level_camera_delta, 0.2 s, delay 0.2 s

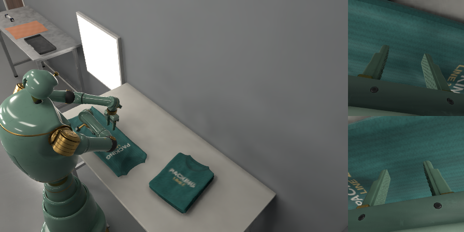R -461 1425 1306, 14 98 13, -70 1 71, 57. L -375 1427 1398, -13 98 -12, 70 1 -71, 55. Base. Camera 1496, 4 68 73, 100 -5 0

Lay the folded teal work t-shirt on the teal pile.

R501507499500500500500 L501507499500501500500
